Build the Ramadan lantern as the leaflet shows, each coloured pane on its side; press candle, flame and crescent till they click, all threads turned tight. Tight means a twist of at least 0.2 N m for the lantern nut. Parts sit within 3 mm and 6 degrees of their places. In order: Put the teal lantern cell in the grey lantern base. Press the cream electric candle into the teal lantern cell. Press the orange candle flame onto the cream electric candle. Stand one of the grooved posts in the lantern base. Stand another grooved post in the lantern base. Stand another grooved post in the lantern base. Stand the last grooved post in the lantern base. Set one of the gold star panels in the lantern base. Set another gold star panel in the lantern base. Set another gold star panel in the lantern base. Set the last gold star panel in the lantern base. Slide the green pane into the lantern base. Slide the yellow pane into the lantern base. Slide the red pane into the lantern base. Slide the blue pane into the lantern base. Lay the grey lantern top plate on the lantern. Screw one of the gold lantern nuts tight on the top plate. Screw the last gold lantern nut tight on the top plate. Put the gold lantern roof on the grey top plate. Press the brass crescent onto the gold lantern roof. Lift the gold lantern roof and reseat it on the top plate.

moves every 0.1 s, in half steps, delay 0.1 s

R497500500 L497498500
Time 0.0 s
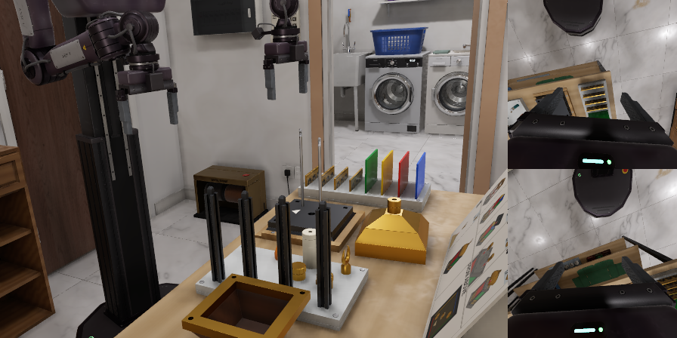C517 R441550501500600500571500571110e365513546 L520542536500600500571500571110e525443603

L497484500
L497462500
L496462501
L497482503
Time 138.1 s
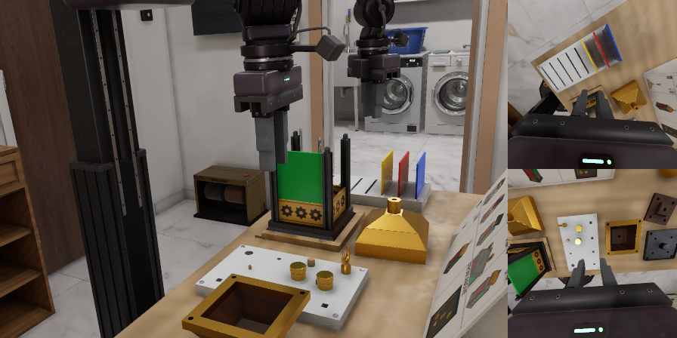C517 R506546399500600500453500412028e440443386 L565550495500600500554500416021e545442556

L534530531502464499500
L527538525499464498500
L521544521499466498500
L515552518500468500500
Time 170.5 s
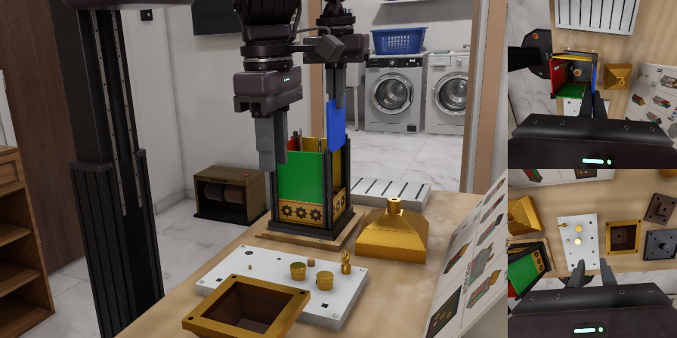C517 R506546399500600500453500412028e440443386 L538539462500600500588500453003e540439529

L500560504
L499564503
L499560503
L499550503e489526485
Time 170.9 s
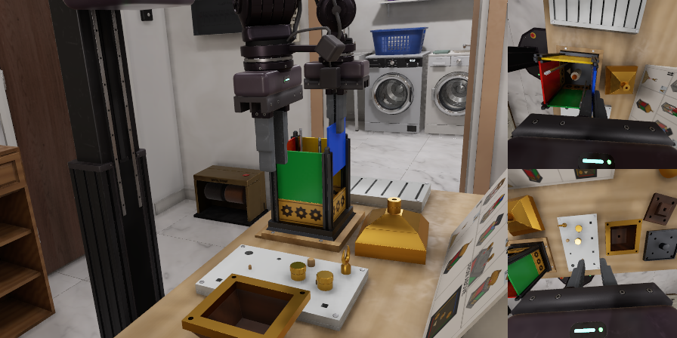C517 R506546399500600500453500412028e440443386 L538551462500600500588500453003e539446527

L497538503
L497526503
L499514503500500500515
L498506505
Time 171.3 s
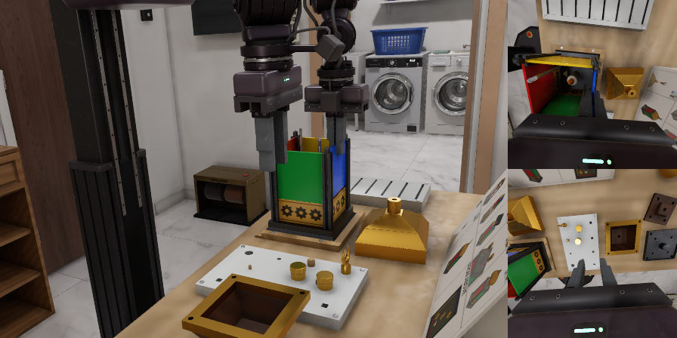C517 R506546399500600500453500412028e440443386 L538561462500600500588500453003e537451525

hold
hold
hold
hold
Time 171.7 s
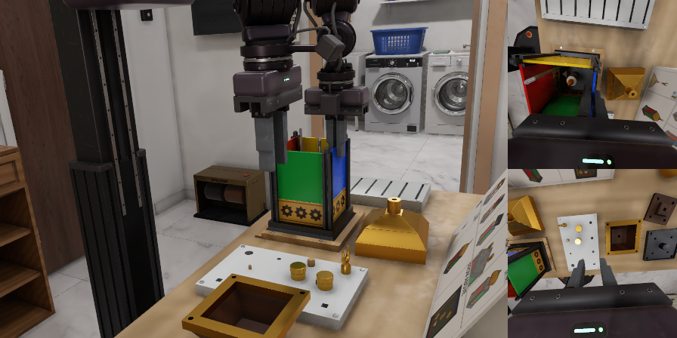C517 R506546399500600500453500412028e441443386 L538562462500600500588500453018e537452525

hold
hold
hold
R486500489500500500503 L499478503
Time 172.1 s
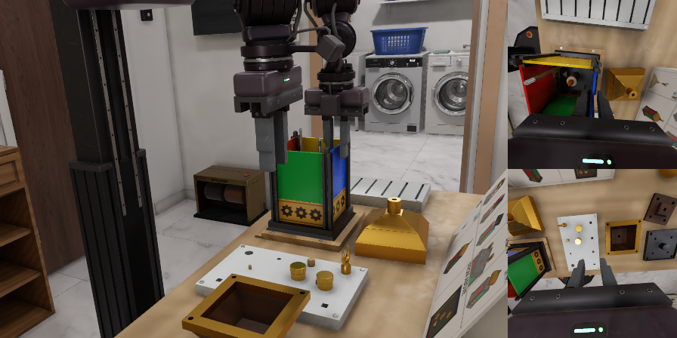C517 R506546399500600500453500412028e441443386 L538562462500600501588500453018e537452525

R473504469500500500506 L502458504
R457510449 L506440513
R444514435500500500510 L516432526
R439514429 L531442545
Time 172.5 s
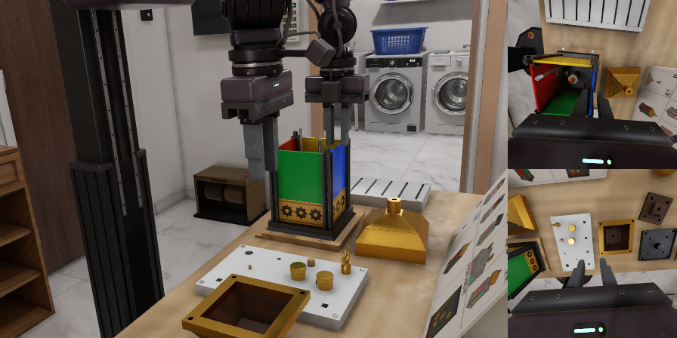C517 R499548390500600500453500412028e432444383 L539552463500600500588500453018e540445530

R441512428500500500506 L545462565e520466554
R441512428 L558482579
R440514426498500501503e466498498 L563496586
R438514427e471496500 L564502587
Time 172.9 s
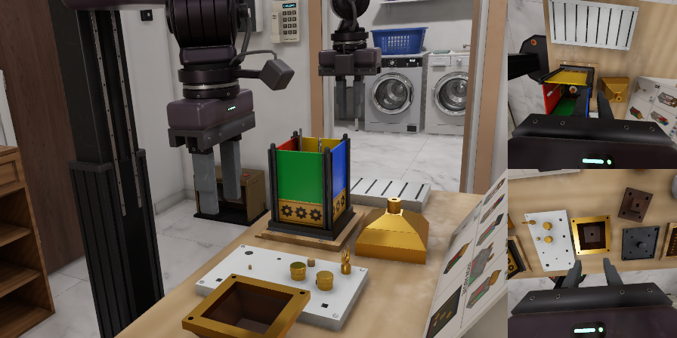C517 R488551375500600501453501412041e423444382 L548545475500600500588500453018e543440540

R437514425499500498503 L566500587
R438520427 L566500587
R439526429 L564500587
R445534433 L563500586
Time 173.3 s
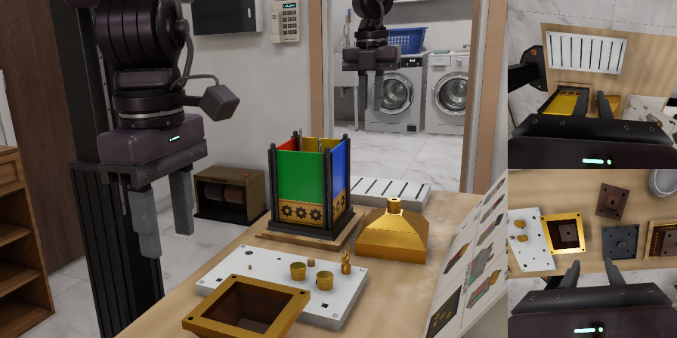C517 R473556356501600500453501412047e415445382 L565545496500600500588500453018e545437559

R450546439498500501503 L561502582
R460560450 L550502567
R467572460 L533500549
R475578474 L515498524
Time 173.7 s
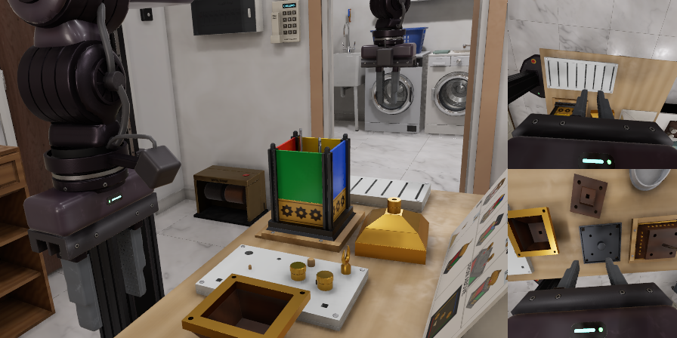C517 R464565344500600500453500412050e418449383 L576546511500600500588500453018e544437566

R484576485 L504498509e501496493
R493560494
R496540500
R497518503
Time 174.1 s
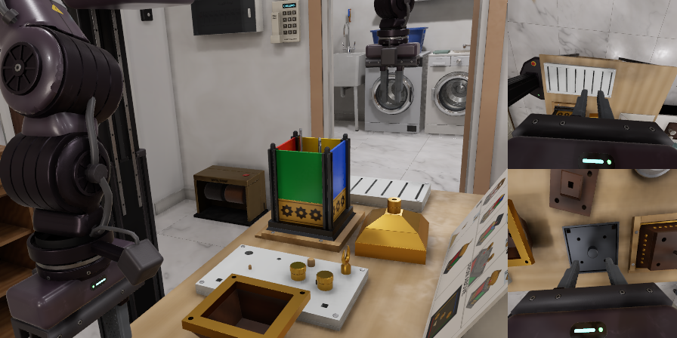C517 R460582340500600500453500412050e426460385 L579546514500600501588500453018e544436568

R499504503 L497500503
hold
hold
hold
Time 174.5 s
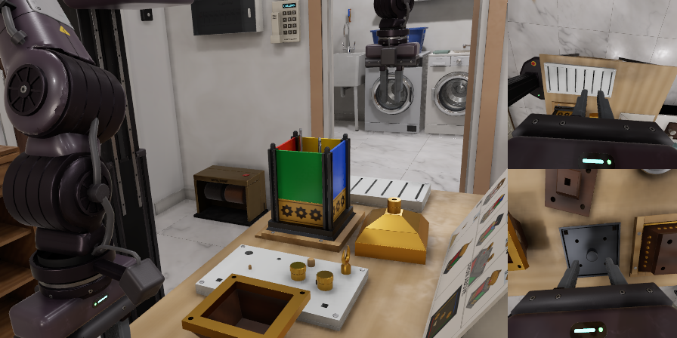C517 R460585339501600500453500412050e428463386 L578546514500600500588500453018e544436567

hold
hold
R498494505
hold
R500496504
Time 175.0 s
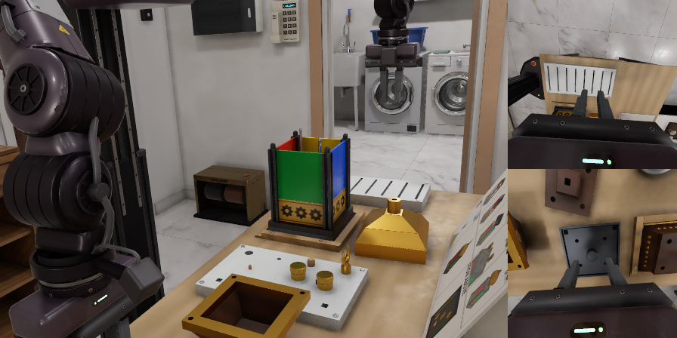C517 R460585339500600500453500412050e427463386 L578546513500600501588500453018e544436567

hold
hold
R500518504
R502540504
R501550502
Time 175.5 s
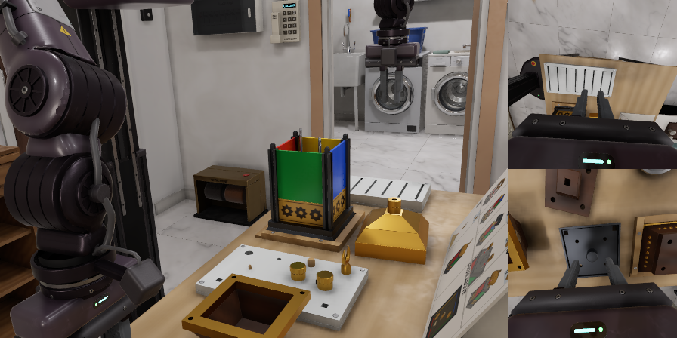C517 R460588340500600500453500412050e431467388 L578546513500600500588500453018e544436567

R501544502e545562537
R500524504500500500500e530540528
R500504504e514516511
Re509506505
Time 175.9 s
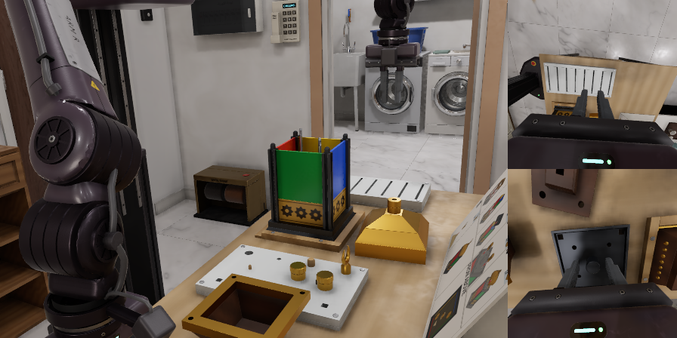C517 R461596339500600500453500412050e436475393 L579546513500600501588500453018e544436567

R497496503500500500460
R499496503500500500460
R500496504500500500460
R497496503500502500460
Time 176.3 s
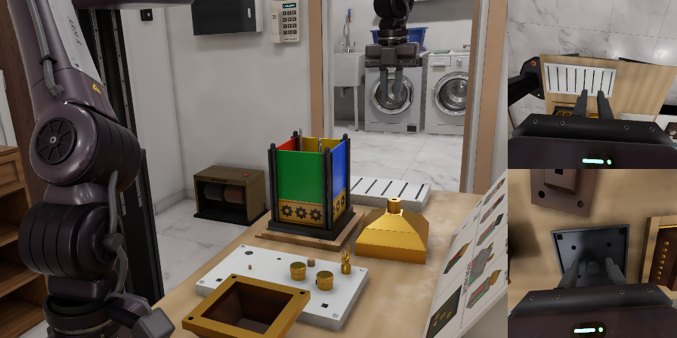C517 R461596339500600500453501412039e436475394 L578546514500600500588500453018e544436567

R497496503500502500469
hold
hold
hold
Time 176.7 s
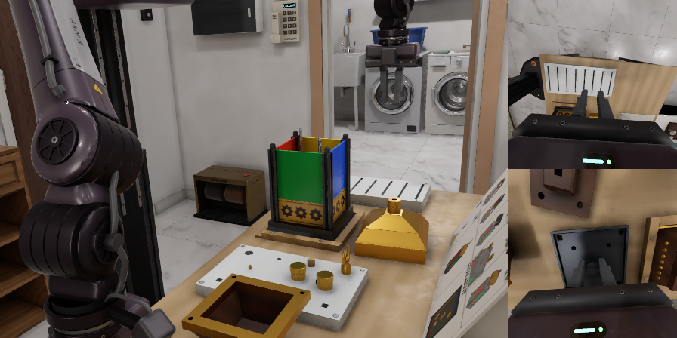C517 R461596339500600501452501412025e437475394 L578546514500600500588500453018e544436567

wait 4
R496496506
hold
R496496506
hold
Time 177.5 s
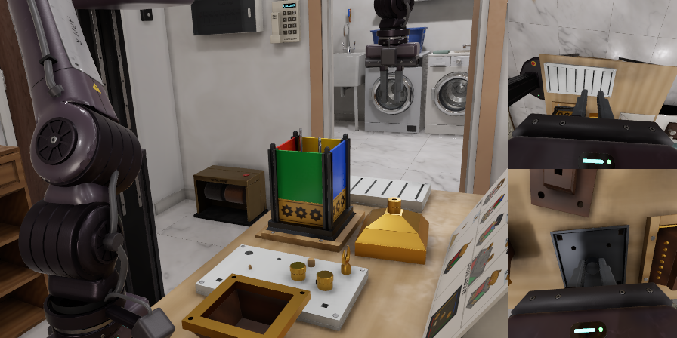C517 R461596339500600500453501412025e436475394 L578546513500600500588500453018e544436567

hold
R498480505
R498460505
R497432503
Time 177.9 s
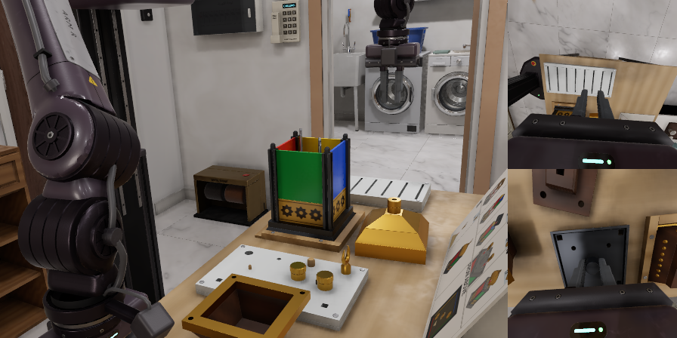C517 R461594340500600500452500412025e435473392 L578546513500600501588500453018e544436567

R497412503
R497398503
R498394505
R501392508
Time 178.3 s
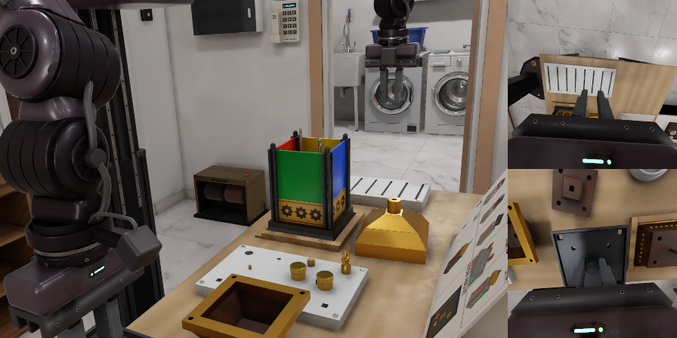C517 R460572340500600500452500412025e421453383 L578546513500600501588500453018e544436568

R504396514500500500500
R510400526
R514406540
R519420557
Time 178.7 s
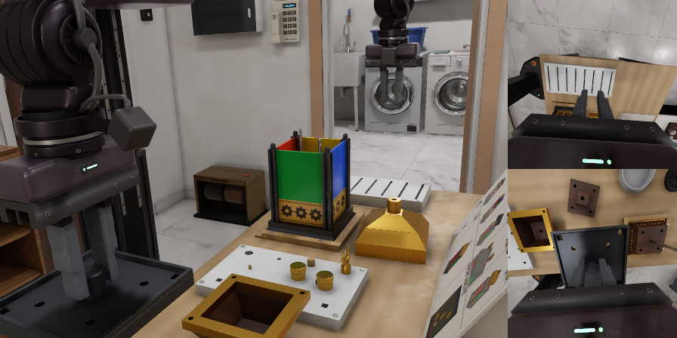C517 R462553343501600500453500412025e411444382 L578546513500600501588500453018e544436567

R526434572
R532452584
R535466592e504488498
R539480596e516490497
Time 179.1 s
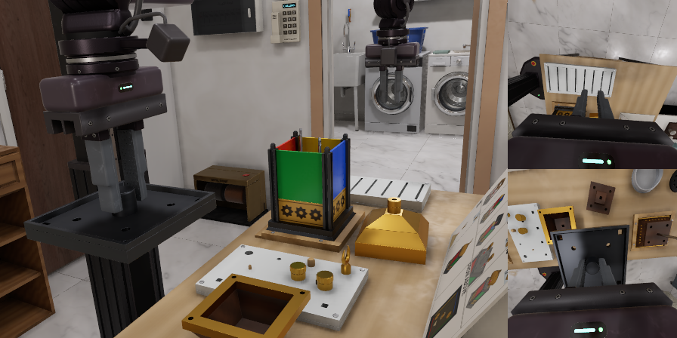C517 R468540359500600500452500412025e404441383 L578546514500600501588500453018e544436567

R540488598e527496497
R537494600e533500496
R537496600e543498498
R537498600
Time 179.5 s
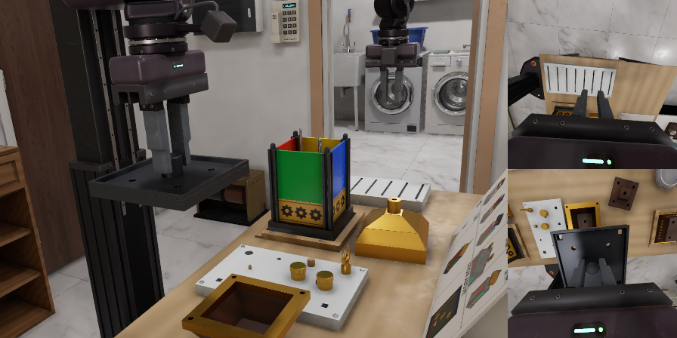C517 R477538381500600500452500412025e407439383 L578546513500600501588500453018e544436567

R538498597
R537498600
R538496599
R538498597
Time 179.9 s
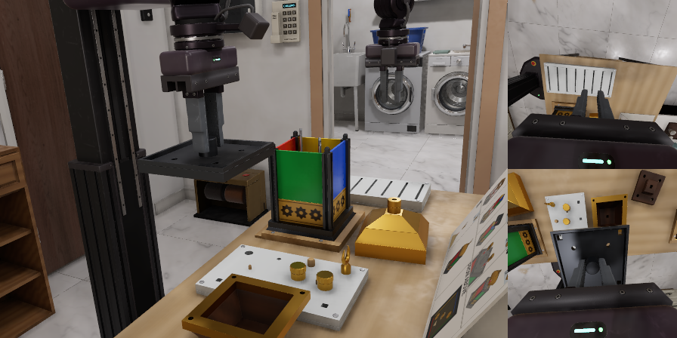C517 R485538402500600500452500412025e419440382 L578546514500600500588500453018e544436567

R538498597e586500511
R536498598
R536496598
R536496598
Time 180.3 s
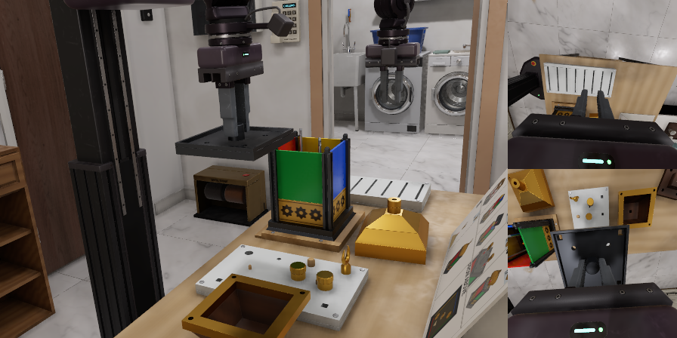C517 R495538426500600500452500412025e440441385 L578546514500600500588500453018e544436567

R538496597
R538498597
R537498595e588504552
R532504589e583488557
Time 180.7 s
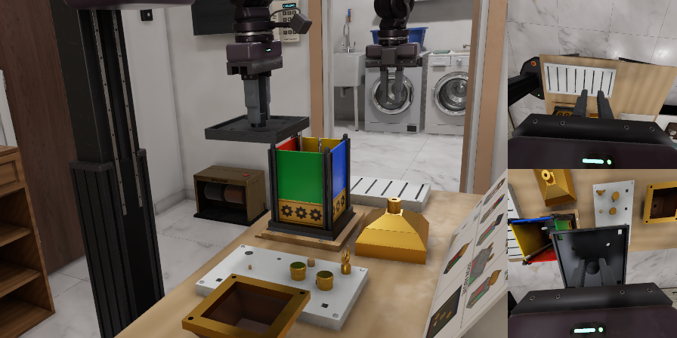C517 R504538448500600500452500412025e460443395 L579546514500600500588500453018e544436567

R528510575e569492554
R520512553e549504544
R510512531
R501506513
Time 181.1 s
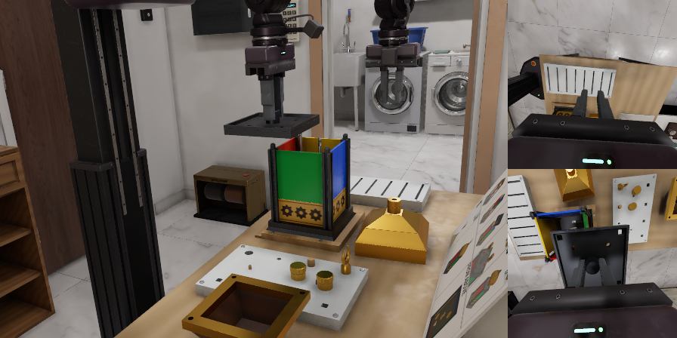C517 R509541460500600500452500412025e470442403 L579546514500600500588500453018e544436567

R499500503
hold
hold
hold
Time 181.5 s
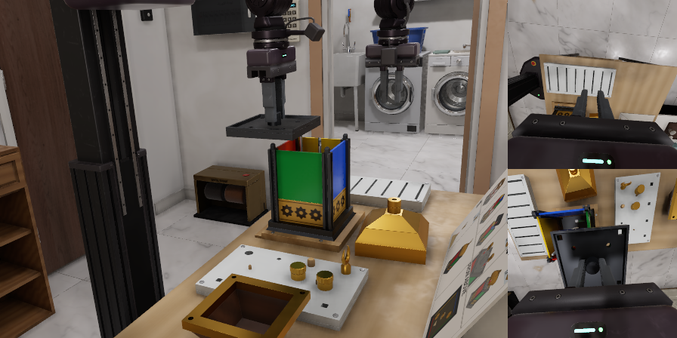C517 R509542461500600500452500412025e471443405 L578546514500600500588500453018e544436568

hold
hold
R497498497
R496500495
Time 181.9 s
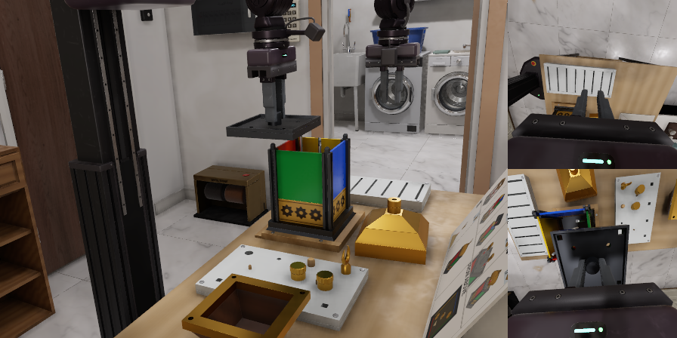C517 R509542461500600500452500412025e471443405 L579546514500600500588500453018e544436568

R496500495
hold
hold
hold
R505498502
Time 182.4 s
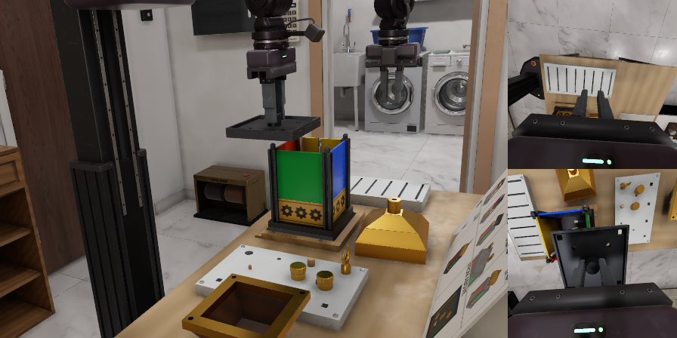C517 R509542460500600500452500412025e471443404 L579546514500600500588500453018e544436568

R517498508
R528500514
R533500516500498500500
R537500518
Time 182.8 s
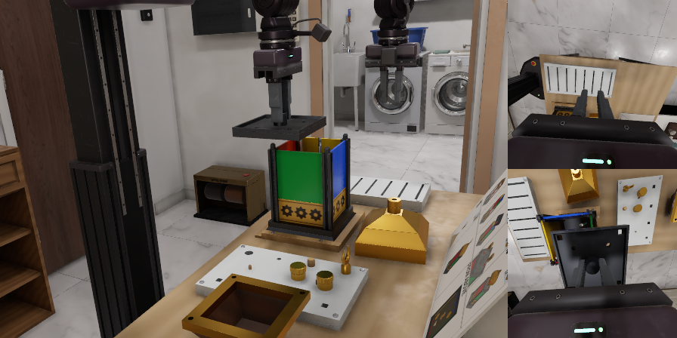C517 R513542462500600500452500412025e474444407 L578546514500600500588500453018e544436568

R537500518
R536500517
R533502514
R525502511
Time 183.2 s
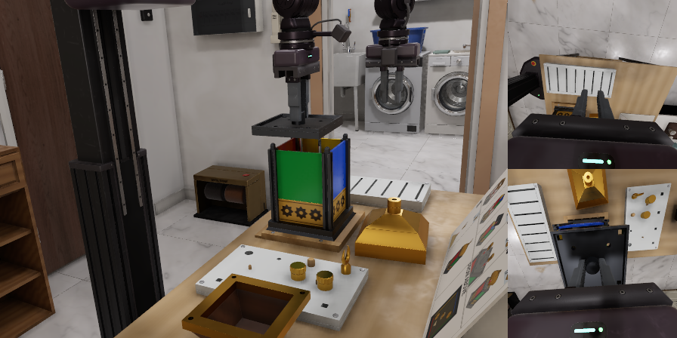C517 R522543466500600500453500412025e479444414 L579546514500600500588500453018e544436568

R517504508
R506512504
R497518499
R495512498
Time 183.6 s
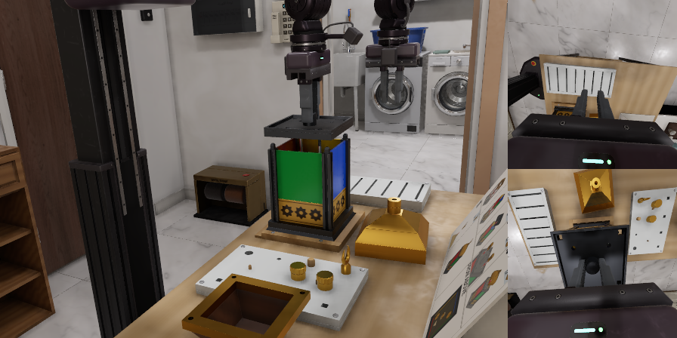C517 R527546468500600500453500412025e481446418 L579546514500600500588500453018e544436568

hold
R497498499
hold
hold
R496504500
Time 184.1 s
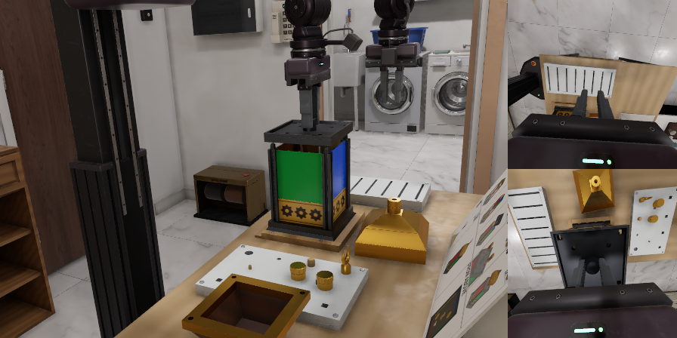C517 R527547468500600500453500412025e481447418 L579546514500600500588500453018e544436568

R496512500
R497516499
R497516499
R496510500
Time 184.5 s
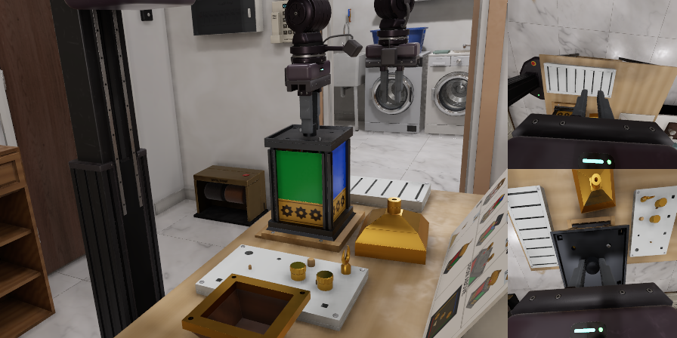C517 R527550468500600500453500412025e481448418 L579546514500600500588500453018e544436568

hold
hold
R497500499500500500515
hold
hold
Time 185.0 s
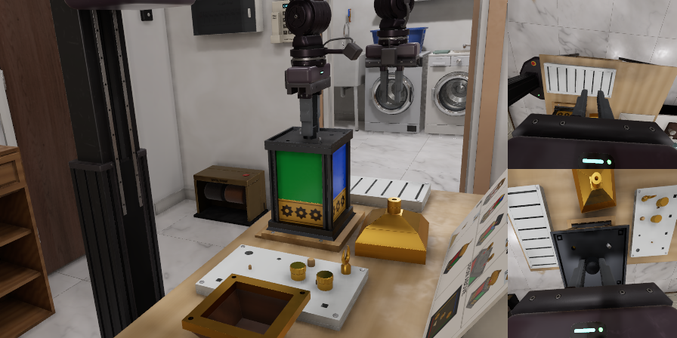C517 R527551468500600500453500412025e481449419 L579546514500600500588500453018e544436568

hold
hold
hold
R495488498
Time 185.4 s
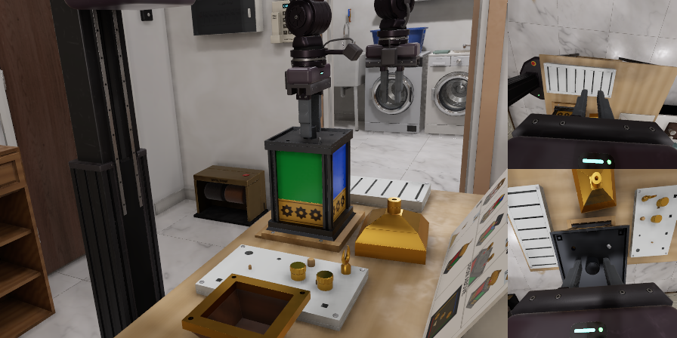C517 R527551468500600500453500412040e481449419 L579546514500600500588500453018e544436568

R496472495500498500500
R493460484500492500500
R489456466500486500500
R485466443500478500500
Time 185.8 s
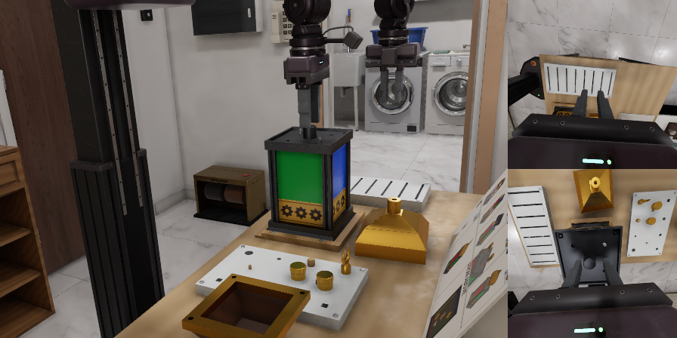C517 R526545466500600500457500410040e480446417 L579546514500600500588500453018e544436568

R479486426500468500500
R476502414500462500500e466476454
R477508411500462500500
R478510413500462500500
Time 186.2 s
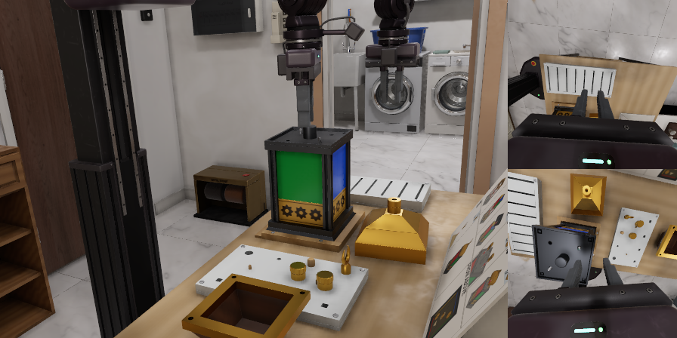C517 R522543446500600500484500401040e471439404 L578546514500600500588500453018e544437568

R477512416500462500500
R479518415500462500500
R479526415500462500500
R479538420500464500500
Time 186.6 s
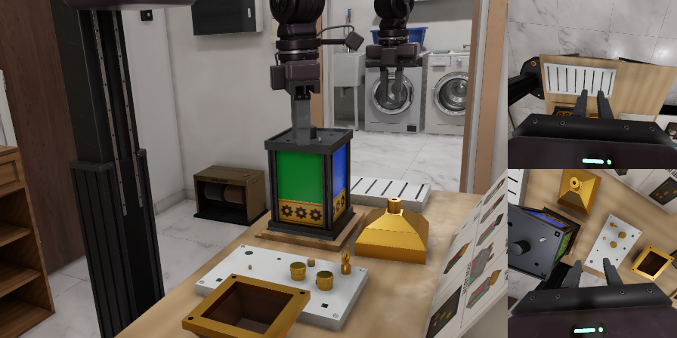C517 R518546430500600500509500400040e464438398 L578546514500600500588500453018e544436568

R479554426499464498500
R482572436499468498500
R487586451500472500500e502554505
R490594469500478500500e510570513
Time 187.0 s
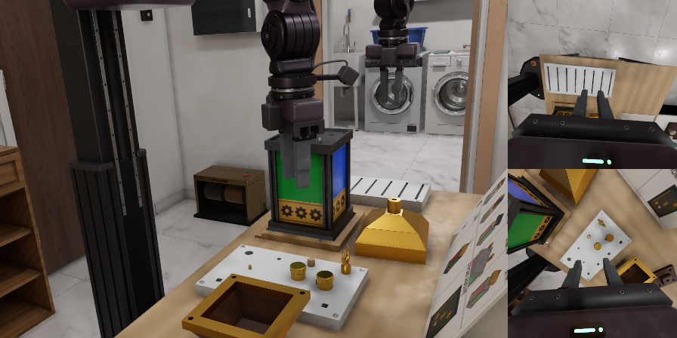C517 R514563413500600500537500407040e460445395 L578546514500600500588500453018e544436568

R495596485499484498500e514576520
R498582495499490498500e513568523
R497558499499494498500
R496534502
